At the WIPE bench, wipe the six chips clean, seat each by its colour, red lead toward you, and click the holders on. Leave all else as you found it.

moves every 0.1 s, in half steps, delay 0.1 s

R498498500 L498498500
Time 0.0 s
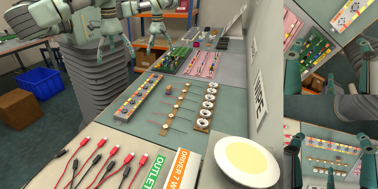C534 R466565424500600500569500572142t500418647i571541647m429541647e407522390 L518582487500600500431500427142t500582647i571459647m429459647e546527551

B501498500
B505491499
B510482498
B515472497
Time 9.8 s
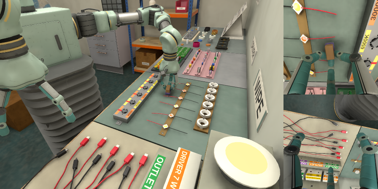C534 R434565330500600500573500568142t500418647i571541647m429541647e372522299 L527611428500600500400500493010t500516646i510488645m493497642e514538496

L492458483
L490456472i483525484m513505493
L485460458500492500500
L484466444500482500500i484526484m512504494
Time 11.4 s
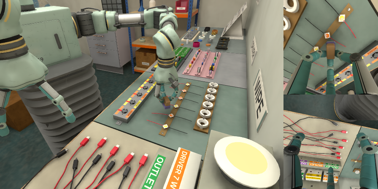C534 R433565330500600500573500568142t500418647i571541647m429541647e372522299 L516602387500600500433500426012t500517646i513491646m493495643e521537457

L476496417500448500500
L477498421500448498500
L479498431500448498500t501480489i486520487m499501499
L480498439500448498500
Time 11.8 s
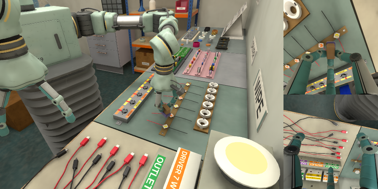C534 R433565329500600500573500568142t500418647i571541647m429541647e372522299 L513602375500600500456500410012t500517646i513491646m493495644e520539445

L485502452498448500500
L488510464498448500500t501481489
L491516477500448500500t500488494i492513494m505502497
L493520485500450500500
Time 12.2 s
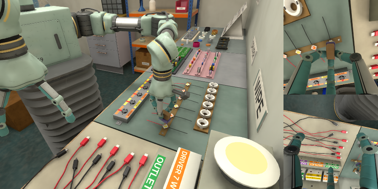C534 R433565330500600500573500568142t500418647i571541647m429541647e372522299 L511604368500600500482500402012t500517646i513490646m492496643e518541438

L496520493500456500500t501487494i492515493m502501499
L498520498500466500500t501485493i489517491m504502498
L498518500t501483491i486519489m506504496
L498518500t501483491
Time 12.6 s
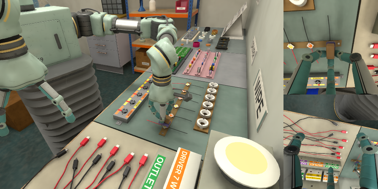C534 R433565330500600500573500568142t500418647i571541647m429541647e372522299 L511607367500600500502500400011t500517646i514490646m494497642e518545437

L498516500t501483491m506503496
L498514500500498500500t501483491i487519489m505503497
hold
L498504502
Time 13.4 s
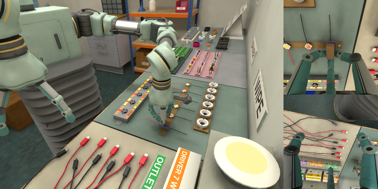C534 R433565330500600500573500568142t500418647i571541647m429541647e372522299 L511610367500600500504500400010t500517646i514490646m494497642e517546437

Lt501478488i481523483m511507492
Lt501479488i481524483
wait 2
L497500503
Lt501479488m510506493
L504500499
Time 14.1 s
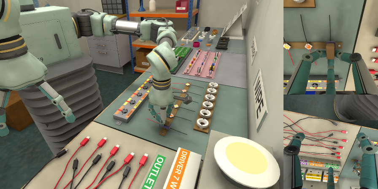C534 R433565330500600500573500568142t500418647i571541647m429541647e372522299 L511610367500600500504500400010t500517646i513490646m494497642e518546437

L512500497
L504500499t501479488i482525483
L491500506
L478500513t501479488m509505494
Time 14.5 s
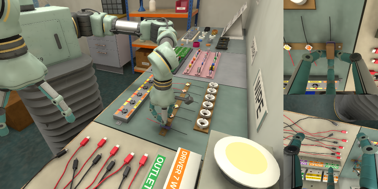C534 R433565330500600500573500568142t500418647i571541647m429541647e372522299 L512610366500600500505500400010t500517646i513490646m495497642e517546436

L473500516
L486500509
L502500500
L517500492
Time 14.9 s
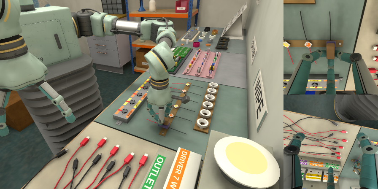C534 R433565330500600500573500568142t500418647i571541647m429541647e372522299 L509610368501600500504500400010t500517646i514491646m495497642e518546438

L522500489
L511500494
L495500503
L478500511
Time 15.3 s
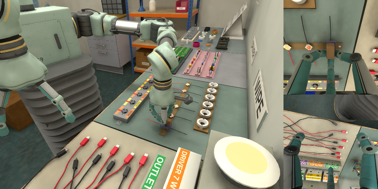C534 R433565329500600500573500568142t500418647i571541647m429541647e372522299 L512610366500600500505500400010t500517646i514491646m495497642e517546436

L473500516
L486500509t501478488m508505495
L502500500
L519500492
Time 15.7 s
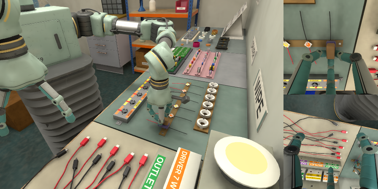C534 R433565330500600500573500568142t500418647i571541647m429541647e372522299 L509610368501600500504500400010t500517646i514491646m495498642e518546438

L524498489
L521488491
L514476497
L509462514t501480489i484522486m504504497
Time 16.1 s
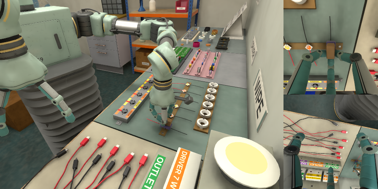C534 R433565329500600500573500568142t500418647i571541647m429541647e372522299 L513610366500600500504500400010t500517646i514491646m495498642e517545436

L509452531t501484492i487518490m500502499
L510456557t501484491
L515470577t501482490i486518488
L518486580t501481490
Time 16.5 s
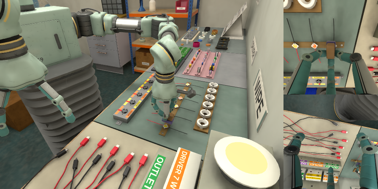C534 R433565330500600500573500568142t500418647i571541647m429541647e372522299 L514604371500600500504500400011t500517646i514491646m494498642e519541443

L516502572
L511520551
L505534532
L501538516
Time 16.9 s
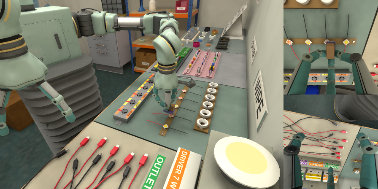C534 R433565330500600500573500568142t500418647i571541647m429541647e372522299 L517604381500600500504500400011t500517646i514490646m493498642e521542452

L500534508
L499524504
hold
hold
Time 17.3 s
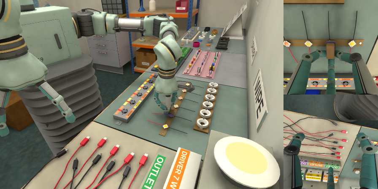C534 R433565330500600500573500568142t500418647i571541647m429541647e372522299 L517610383500600500504500400011t500517646i514490646m493498642e521545453

hold
hold
Lt501481490i485520488m504502498
Lt501479488i483521486m507503496
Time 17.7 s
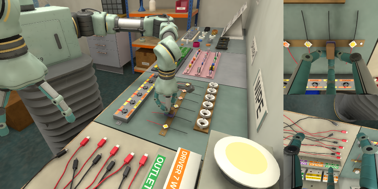C534 R433565330500600500573500568142t500418647i571541647m429541647e372522299 L517610383500600500504500400011t500517646i514491646m493498642e521545453

Lt501477487i481522484m509505495
Lt501477487i480523483m510505494
Lt501478487m509505494
Lt501478488
hold
L498500500
L503500497
L509500496t501478488i481524483m508504495
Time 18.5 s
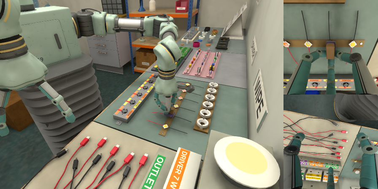C534 R433565330500600500573500568142t500418647i571541647m429541647e372522299 L517610383500600500504500400010t500517646i514491646m494498642e521545453

L519500492
L520500489
L509500496
L493498504
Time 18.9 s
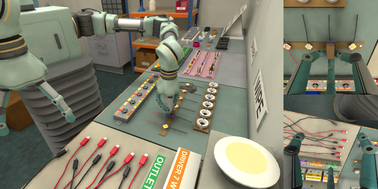C534 R433565330500600500573500568142t500418647i571541647m429541647e372522299 L519610382500600500504500400010t500517646i514491646m494498642e520545452

L478498511t501478487m507503495
L472498514t501478487
L485498507t501478487
L502500500t501478488
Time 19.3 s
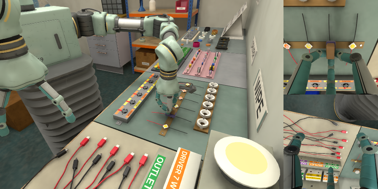C534 R433565330500600500573500568142t500418647i571541647m429541647e372522299 L518610383500600500504500400010t500517646i514491646m494498642e521545453

L518500490t501478488m507503496
L524500487t501480489i483522485m505502497
L511500494t501478487i481523483m508504495
L493498504t501478487
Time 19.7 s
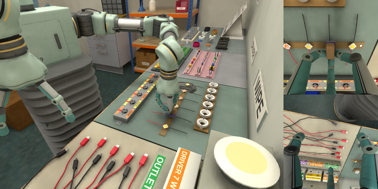C534 R433565330500600500573500568142t500418647i571541647m429541647e372522299 L520610381500600500505500400010t500517646i514491646m494498642e520545452

L478498511t501478487i481524483
L472498514t501478488m507503496
L485498507t501478488
L504500499t501478488
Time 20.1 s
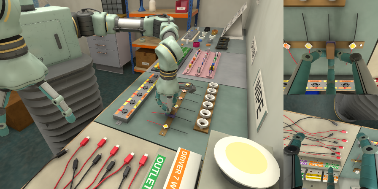C534 R433565330500600500573500568142t500418647i571541647m429541647e372522299 L517610383500600500504500400010t500517646i514491646m494498642e521545453

L518500490t501478488
L526498486t501480489i483522485m505502497
L521486491t501478487i481523483m508504495
L515470501t501478487
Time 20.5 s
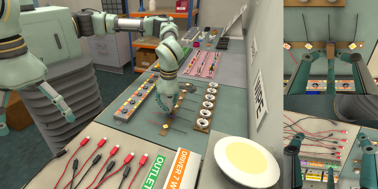C534 R433565330500600500573500568142t500418647i571541647m429541647e372522299 L520610381500600500504500400010t500517646i514491646m494498642e520545451

L509456523t501480489i484522486m504502498
L510448547t501484492i487518490m501500500
L514460575t501484492
L517476588t501482491i485519488
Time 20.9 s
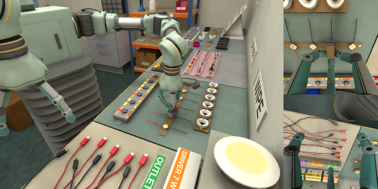C534 R433565329500600500573500568142t500418647i571541647m429541647e372522299 L522604385500600500504500400011t500517646i514490646m494498642e521541457

L516504581t501482491m502501499
L511524561t501482491
L506540536t501482491
L502542518t501482490
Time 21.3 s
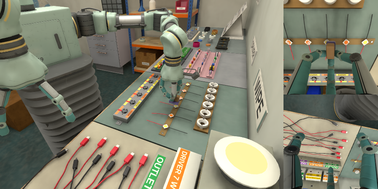C534 R433565330500600500573500568142t500418647i571541647m429541647e372522299 L525605397500600500504500400011t500517646i514490646m494497642e521542467

L499530506t501482490
L498516502t501482490
Lt501482490
Lt501482490i486519488
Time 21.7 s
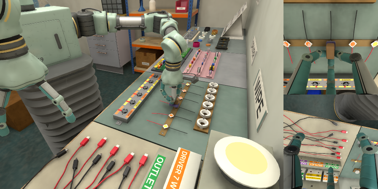C534 R433565330500600500573500568142t500418647i571541647m429541647e372522299 L525610398500600500504500400011t500516646i514490646m493497642e521543468

Lt501481490i485520487m504502497
Lt501479489i483521486m507503496
Lt501478487i481522484m509504494
Lt501478487i480523483m510505494
Lt501479488m509505494
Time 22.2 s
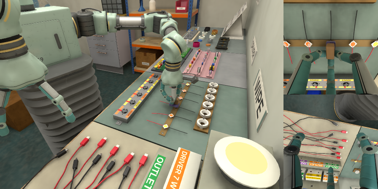C534 R433565330500600500573500568142t500418647i571541647m429541647e372522299 L525610398500600500504500400010t500516646i514490646m494497642e521544468

Lt501479488
Lt501479488
Lt501479488m508504495
L498500500t501479488i480524483
L503500497t501479488
L509500494t501479488
L518500490t501479488
L520500489t501479488
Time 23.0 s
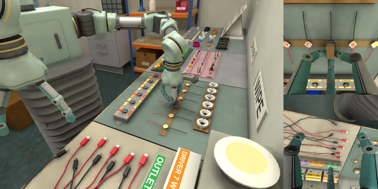C534 R433565330500600500573500568142t500418647i571541647m429541647e372522299 L526610397500600500505500400010t500516646i514490646m494498642e521544467

L509498494t501479488i481524482
L493498504t501479488m507503496
L478498511t501479488
L472498514t501481489i483522485m505502497
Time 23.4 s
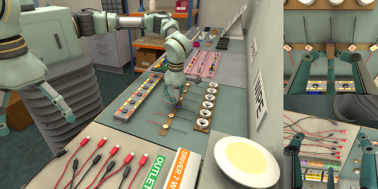C534 R433565330500600500573500568142t500418647i571541647m429541647e372522299 L527610397500600500504500400010t500516646i514491646m494498642e521543467

L485498507t501484491i486519488m503501498
L502498498t501482490i483521486m505503496
L518498490t501481490i485520488m504502498
L524498487t501481490i486519488m503501498
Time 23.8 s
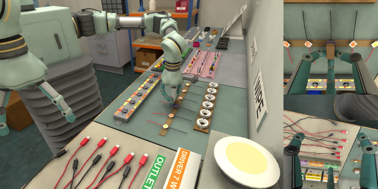C534 R433565330500600500573500568142t500418647i571541647m429541647e372522299 L526610398500600500504500400011t500517646i514490646m494498642e521544467

L511498494t501483491i487519489m502500499
L493498504t501483491
L476498511t501483491i486519489
L472498514t501482491
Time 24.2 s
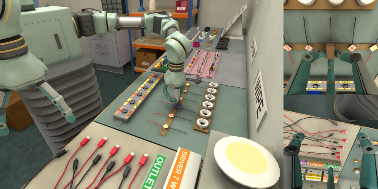C534 R433565330500600500573500568142t500418647i571541647m429541647e372522299 L527610397500600500504500400011t500517646i514490646m494497642e521543467

L485498507t501482491i487519489
L503498497t501483491
L518498490t501483491
L524496487t501482490i485519488m504502498
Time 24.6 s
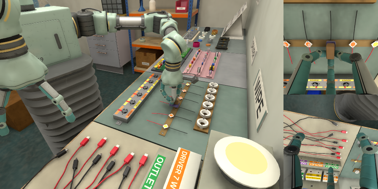C534 R433565330500600500573500568142t500418647i571541647m429541647e372522299 L526610398500600500504500400011t500517646i514490646m494497642e521544467

L521486491t501483491i486519489m502501499
L513470501t501483491i485519488
L509456523t501483491i485520487
L508450547t501483491
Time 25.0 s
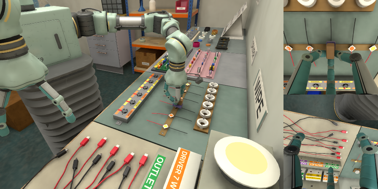C534 R434565330500600500573500568142t500418647i571541647m429541647e372522299 L529608396500600500504500400011t500517646i514490646m494497642e521542467

L514460575t501482491
L517476588t501482491
L516504581t501483491
L511526561t501483491
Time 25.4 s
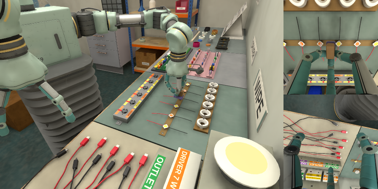C534 R433565330500600500573500568142t500418647i571541647m429541647e372522299 L531603407500600500504500400011t500516646i514490646m494497642e520539478

L506540536t501483491
L501542516t501482491
L497530507t501482491
L497516503t501483491
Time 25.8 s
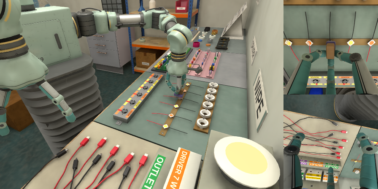C534 R434565330500600500573500568142t500418647i571541647m429541647e372522299 L533609413500600500504500400011t500516646i514490646m494497642e519542482

Lt501483491
Lt501483491i485519488
Lt501482491
Lt501482491
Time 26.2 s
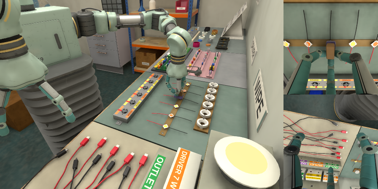C534 R433565330500600500573500568142t500418647i571541647m429541647e372522299 L533610413500600500504500400011t500517646i514490646m493497642e519542482

Lt501481489i484520486m505503497
Lt501479488i482522485m508504496
Lt501477486i480523482m510505493
Lt501478488i480523483m509505494
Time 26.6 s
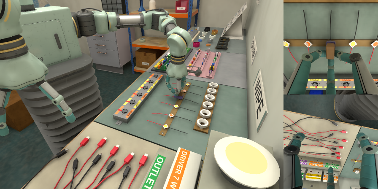C534 R433565330500600500573500568142t500418647i571541647m429541647e372522299 L533610413500600500504500400010t500516646i514490646m494497642e519542482

Lt501479488
Lt501479488
L498498500t501479488m508504495
L503498497t501479488
L511498494t501479488
L518500488t501479488i480524483
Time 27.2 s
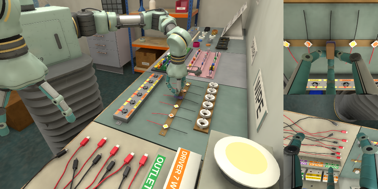C534 R433565330500600500573500568142t500418647i571541647m429541647e372522299 L533610413500600500504500400010t500516646i514490646m494497642e519542481

L522500487t501479488m507504495
L509498494t501479488
L493498504t501479488
L476498511t501479488m507503496
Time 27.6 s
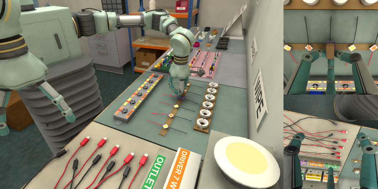C534 R433565330500600500573500568142t500418647i571541647m429541647e372522299 L536610411500600500504500400010t500516646i514490646m495498642e519542480

L470498515t502481490i483522486m504502498
L483498508t501484492i485519488m502501499
L502498498t501482490i483521486m505503497
L518498490t501481490i485520488m503502498
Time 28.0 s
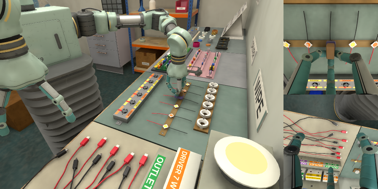C534 R433565330500600500573500568142t500418647i571541647m429541647e372522299 L533610413500600500504500400011t500517646i514490646m494497642e519542481

L524498487t501482490i485519488
L511498494t501483491i487519489m502501499
L492498502t501483491
L478498511t501482490i485520488m503502498
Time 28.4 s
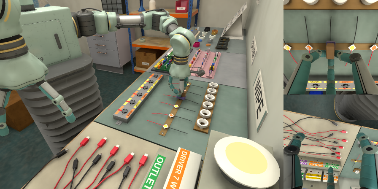C534 R434565330500600500573500568142t500418647i571541647m429541647e372522299 L536610411500600500504500400011t500516646i514490646m494497642e519542480

L472498514t501483491i485519488m502501499
L485498507t501482490m503502498
L502498498t501480489i483521486m506503496
L518498490t501483491i486519489m502501499
